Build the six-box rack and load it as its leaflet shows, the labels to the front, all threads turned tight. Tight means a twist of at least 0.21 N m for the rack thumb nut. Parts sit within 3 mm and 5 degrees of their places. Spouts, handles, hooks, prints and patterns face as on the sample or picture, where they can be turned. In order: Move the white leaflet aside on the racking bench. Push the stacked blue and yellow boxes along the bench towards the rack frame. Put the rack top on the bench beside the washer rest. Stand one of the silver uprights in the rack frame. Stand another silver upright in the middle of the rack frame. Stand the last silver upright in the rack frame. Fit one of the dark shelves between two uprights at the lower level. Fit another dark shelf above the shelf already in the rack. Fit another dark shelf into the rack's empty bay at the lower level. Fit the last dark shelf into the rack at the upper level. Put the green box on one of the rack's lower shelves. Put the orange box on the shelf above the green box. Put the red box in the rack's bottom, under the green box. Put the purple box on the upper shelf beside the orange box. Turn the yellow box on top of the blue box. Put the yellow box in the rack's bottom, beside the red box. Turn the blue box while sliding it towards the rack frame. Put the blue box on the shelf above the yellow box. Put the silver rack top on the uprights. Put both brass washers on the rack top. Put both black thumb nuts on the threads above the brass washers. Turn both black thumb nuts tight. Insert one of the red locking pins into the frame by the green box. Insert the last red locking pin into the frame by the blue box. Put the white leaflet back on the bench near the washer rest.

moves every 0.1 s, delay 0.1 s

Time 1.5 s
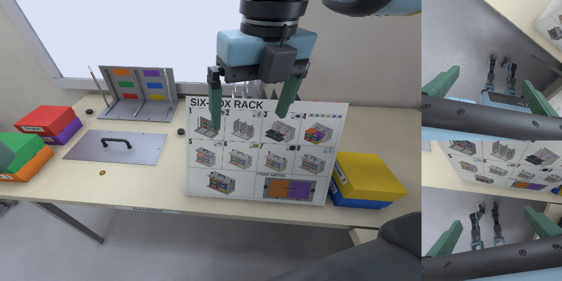C544 R512548308501600501597499526110e587508301 L439529266500600500596500527110e375503235 E484544

hold
R500497500e498506505 L500497499e500502504
R500489499e495514512 L501490499e500502511
R500480499501500500500e492514515 L501481499501500500500e501497513
R500474499e490507512 L500474499e503491511
R500474499501500500500e490501508 L500474499e504488508
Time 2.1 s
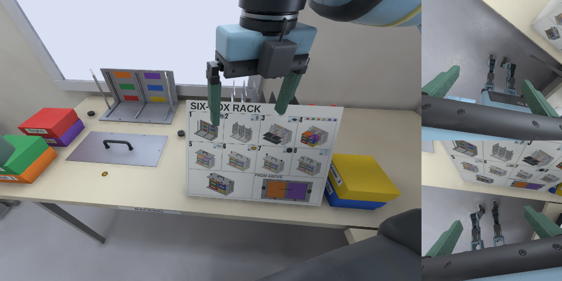C544 R511546310500600502597499526110e583519308 L438528267500600501596500527110e375508242 E484544

R500477499e492498504 L500477499500500500500e504487506
R500479500e493495501 L500479499e503485502
R500481501e495493499 L500481500e503483499
R500483500e496490497 L500483501e502483497
R500488501499500500500e500487494 L500488502e501483494
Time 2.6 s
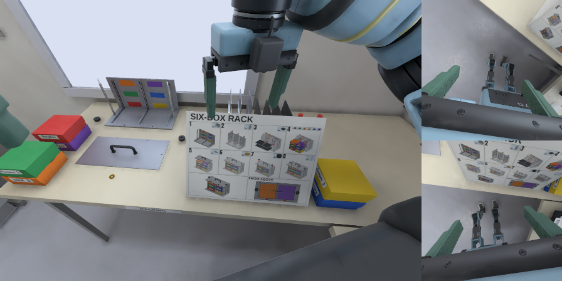C544 R510548317500600502597499526110e578529315 L436530274500600501596500527110e374514249 E484544

R500498502498500500500e501493496 L499497503499500500500e499491497
R500504502
L500502502499500500500
L500498500
hold
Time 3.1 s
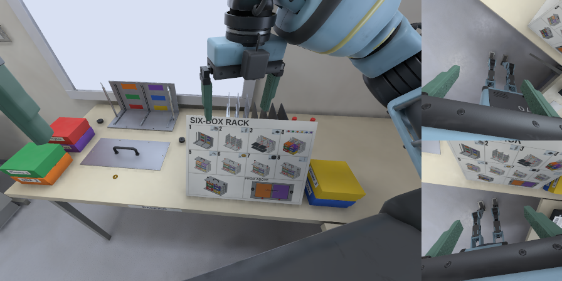C544 R509552320500600500597500526110e577532317 L435534278500600500596500527110e374516251 E484544

hold
E513500
E536499
E558499
E562498
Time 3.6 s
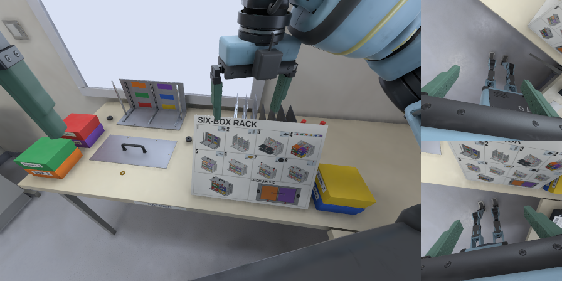C544 R519552318500600500599500514110e587532307 L441534284500600500599500515110e377516265 E491544

E544499
hold
hold
hold
hold
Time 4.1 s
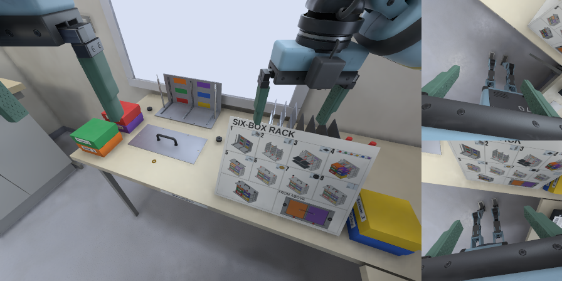C544 R532552313500600500600500499110e598532292 L450534292500600500600500500110e384516282 E500544

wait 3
R499500500
R498500498499501501500
R496500496498502503500
R494501494497502504500e503499498
R491501492495503506500e503499498
R489501490494505507500e503499498
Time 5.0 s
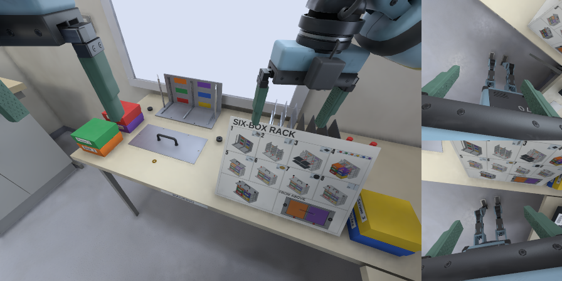C544 R530553311496600497600504496110e598532291 L450534292500600500600500500110e384516282 E500544

R487500488492506508500e504501498
R485498486491507510500e505500497
R484497485489508511500e506500496
R482495483487510512500e507501496
R480492481485511513500e508500495
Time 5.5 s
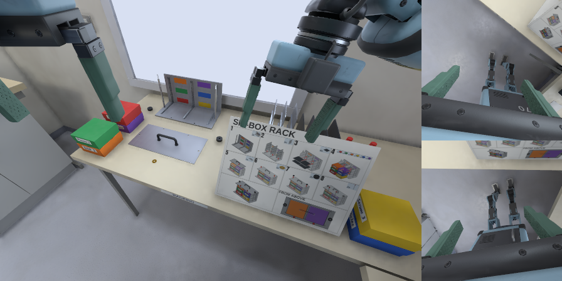C544 R522552304477596482596520481110e601532290 L450534292500600500600500500110e384516283 E500544

R479489480482512513500e507501496
R478483480480514513500e507499495
R478480481477516513500e508502495
R478474483475517513500e509501494
R478471486472518513500e510501493
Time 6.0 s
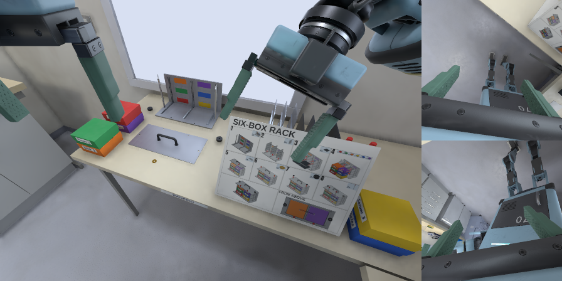C544 R510544294447575461580529448110e605532287 L450534292500600500600500500110e384516283 E500544

R479466490469519513500e510502493
R481461495466520512500e511501492
R484459501463521511500e511502492
R487456509460521511500e511503492
R491455518458521510500e510503492
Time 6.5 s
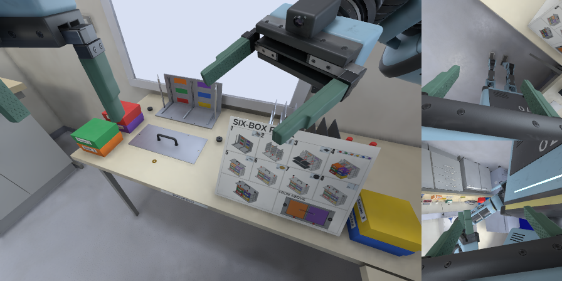C544 R500523291417531453549498413110e611532283 L450534292500600500600500500110e384516282 E500544

R495457527455520510500e511503491
R500459535453520510500e512503490
R505467544450520510500e512504490
R510473550449519510500e511503490
R515482555448518510500e511501489
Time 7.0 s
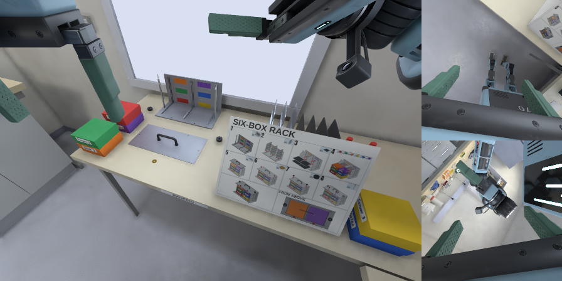C544 R499502309403483484523431432110e616533278 L450534292500600500600500500110e384516282 E500544

R520493559447517511500e510503490
R524503560446517511500
R525511559448518511500
R523519556452518510500
R520526550456517508500
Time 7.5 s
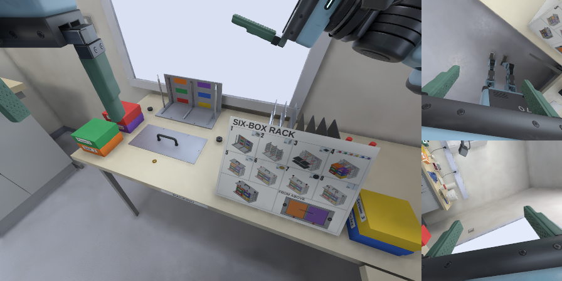C544 R511502340412474540532406511110e620534274 L450534292500600500600500500110e384516283 E500544

R518531543458517506500e498492500
R518537535458516504500e499494500
R519543526459515503500e499495500
R519546516460515503500
R518547507461514502500
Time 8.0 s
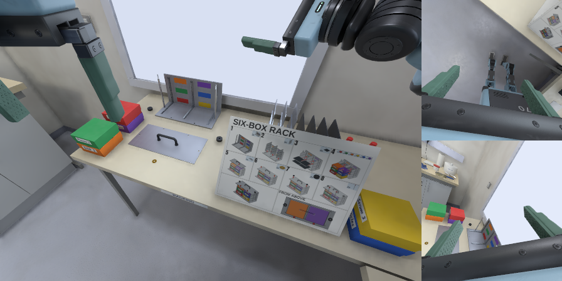C544 R522521359430511571553441561110e619530273 L450534292500600500600500500110e384516282 E500544

R517547498462513500500
R516544490463512499500
R514541484465511499500e497491500
R512536479468510498500
R511531475470508496500
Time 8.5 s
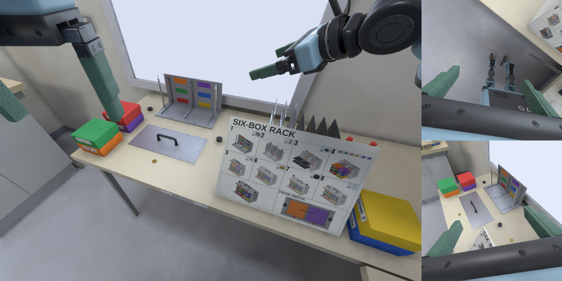C544 R530545356446558561569490571110e618527273 L450534292500600500600500500110e384516282 E500544

R510526473472506495500
R509520472475505495500e496491501
R509515471477504495500
R508511471478503495500
R507508472480502495500
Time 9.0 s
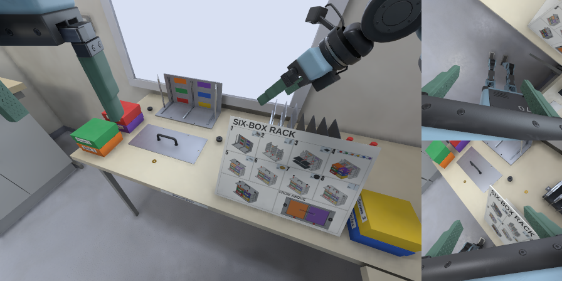C544 R535556340456585531577517561110e616524274 L450533292500600500600500500110e384516282 E500544

R506506474483501495500
R506503476485501496500e497494501
R506501479486501496500e497494501
R506500482488500497500e498495501
R504502485490500497500
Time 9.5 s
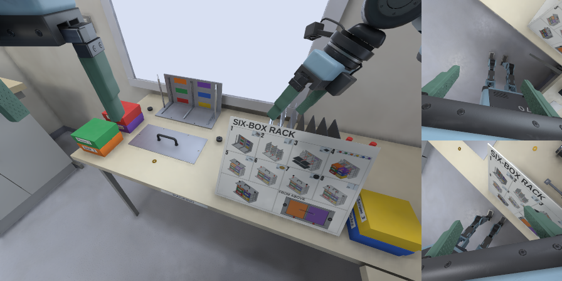C543 R538559328464593505580528553110e615522275 L450534292500600500600500500110e384516283 E500544

R503500488493500497500
R502500490494500498500
R502499494496500499500
R501499497
hold
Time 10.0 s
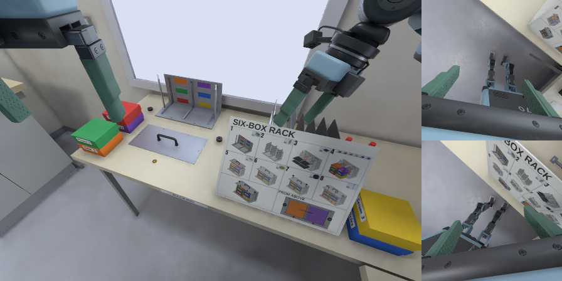C544 R540559322467594494581532549110e615522275 L450534292500600500600500500110e384516283 E500544

hold
hold
R504503505500497502460 L493509503502500500500e490501492
R509507510500495504460 L484520507504500500500e478501481
R514512514500492505460 L475530511506500500500e469503472
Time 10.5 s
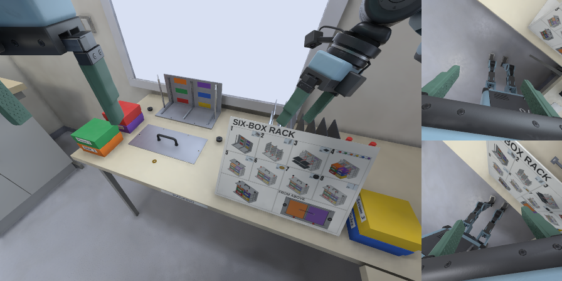C544 R542560324464593493578534552087e615524275 L447538293500600503600500500110e379516279 E500544

R518512517501490507460 L469536512508500500500e466511470
R521515520500488508467 L466540513508500500500e466523473
R522518522500487508500 L466542514508500500500
R522517524501487508500 L467541515509500500500
R522516523501488509500 L467540514509500500500
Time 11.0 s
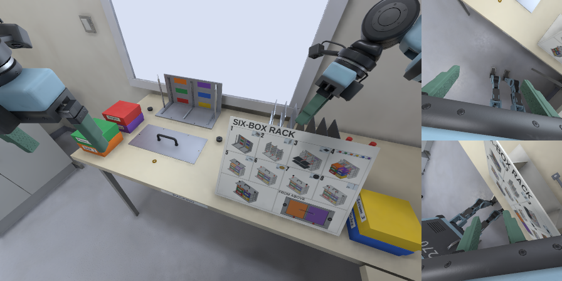C544 R553569335454588485559543568040e616533277 L430559301500598518600500500110e362528264 E500544

R523517522501488509500 L466541513509500500500
R523516521501487508500 L466541513509500500500
R521515520501488508500e486509515 L467539514508500501500
R518514518501490507500 L469538513508500501500
R515510514501492505500 L475530510507501500500
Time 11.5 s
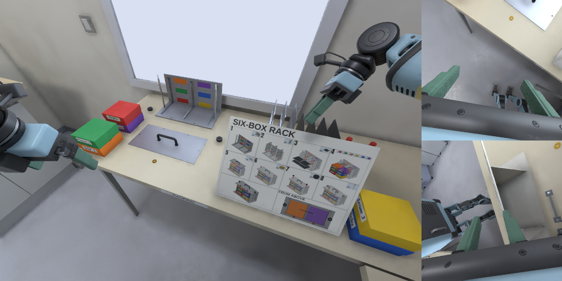C544 R565577346445580475536549579040e610540284 L412581308500594533600500500110e351543246 E500544

R510507510500494503500 L481521507505500500500
R505504505500497502500 L490511504
L497504501501500500500
hold
hold
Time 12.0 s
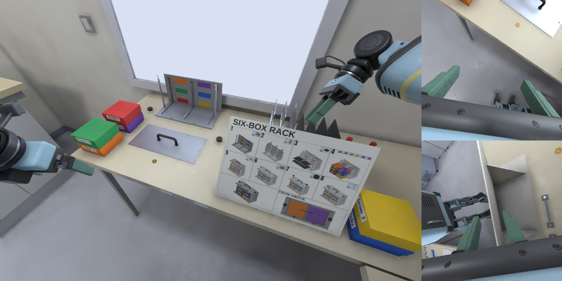C544 R568579349444578472530551581040e607542288 L407587310500593537600500500110e349546240 E500544

R494509497500501499500
R488518494
R486523493501501499500
R486522493501501500500
R486520493
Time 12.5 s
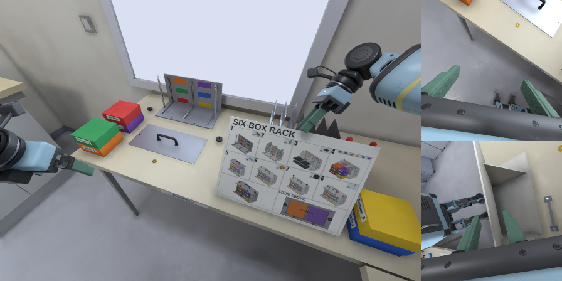C544 R562588346445579473531549581040e610545286 L407587310500593537600500500110e349546240 E500544

R488517494
R493510496
hold
R500500500
R500500500500500500493
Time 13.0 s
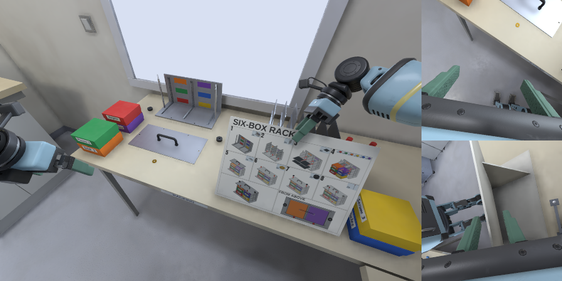C544 R559593344444579473531550581040e611548285 L407587310500593537600500500110e349546240 E500544

hold
R500500500500500500493
R500500500500500500493
R500500500500500500493
R500500500500500500493
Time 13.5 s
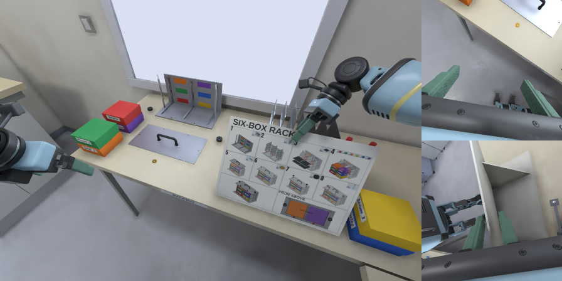C544 R559593344444579473531550581022e611548285 L407587310500593537600500500110e349546240 E500544

R500500500500500500493
R500500500500500500493
R500500500500500500494
R500500500500500500496
R500501500500500500497
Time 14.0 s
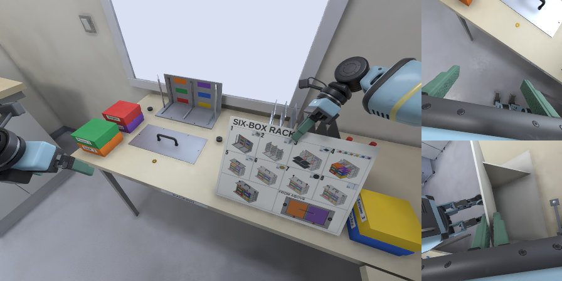C543 R559592344444579473531549581006e611548285 L407587310500593537600500500110e349546240 E500544

R500501501
R500501501499500500497
hold
hold
R500501500500500500504
Re500496500
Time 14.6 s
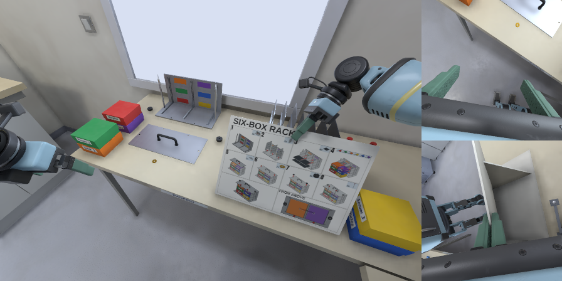C543 R559592344444579473531550581003e611548285 L407587310500593537600500500110e349546240 E500544

R500501500
hold
hold
hold
R500491500
R500480500
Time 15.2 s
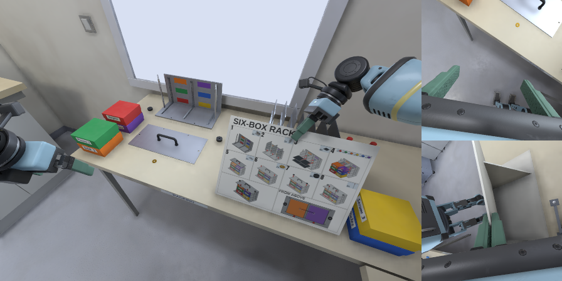C543 R559592344444579473531550581003e611546285 L407587310500593537600500500110e349546240 E500544

R499468501500501500500
R499462501500503500500
R500454501500504501500
R500450500499504501500e498477498
R501448500499505500500e496475499
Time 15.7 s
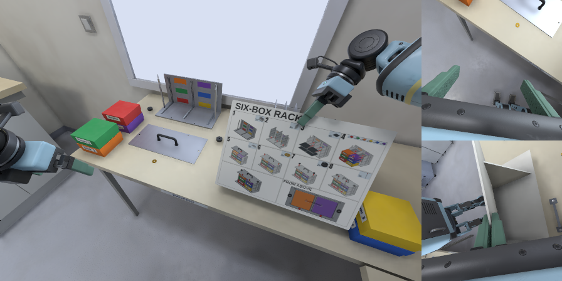C544 R559573344443579476535550579003e610537284 L407587310500593537600500500110e349546240 E500544

R503448500500505500500e497477496 L500500500
R509450498500506501500e500480494
R517454495500507501500e504482491
R527459492500508500500
R534465490500509500500
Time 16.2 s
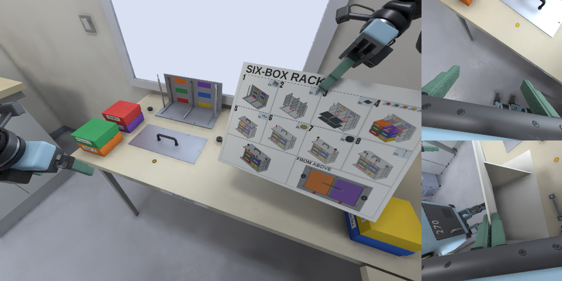C544 R564546343441579482544550575003e611526280 L407587311500593537600500500110e350546240 E500544

R540474488500509501500
R543479486500509501500
R545483485499509500500
R545484485499508500500e514496481
R543485486500508501500e512495481
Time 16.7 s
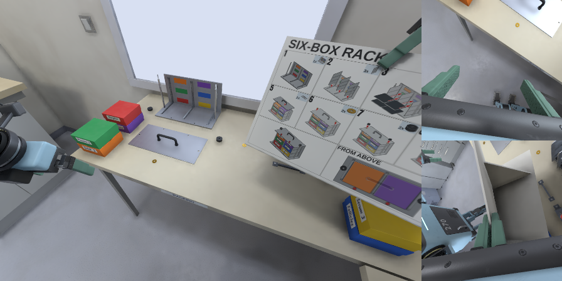C544 R587534336439579492556550566003e620524270 L407587311500593537600500500110e349546240 E500544

R541486487500508501500e509494484
R533490490500507501500e506492487
R523492493500505500500e503491490
R511494496e501494493
R503496498e499494497
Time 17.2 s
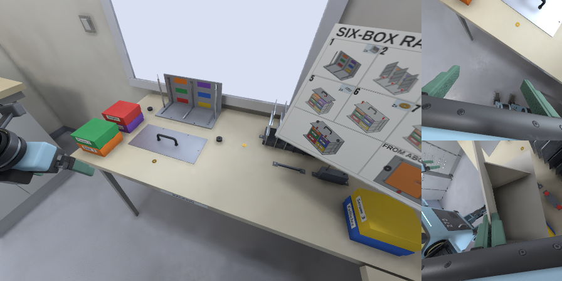C544 R605528330439579500564550559003e623520263 L407587311500593537600500500110e349546240 E500544

R500502500499500501500
hold
hold
hold
hold
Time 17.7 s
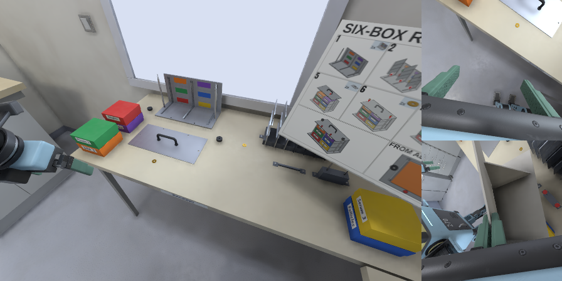C544 R605527329438579500563550559003e623519262 L407587310500593537600500500110e349546240 E500544

R499500500
hold
R499500500
hold
hold
hold
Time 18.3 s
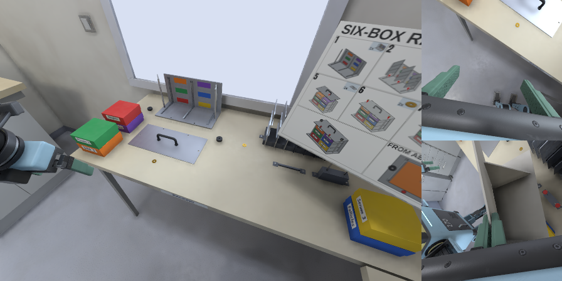C544 R604528329438579500563550559003e623519262 L407587310500593537600500500110e349546240 E500544

B503499498
B511496491
B522492482
B533487473
B543483465
B551479459
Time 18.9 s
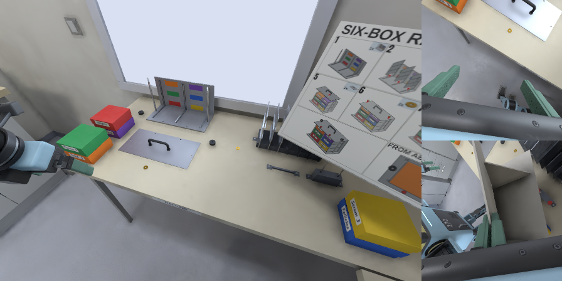C543 R605527329438579500564550559003e625520264 L408587310501593538600500500110e351546245 E500544

B556477455
B559476452
B559476452
B557476453
B552478457
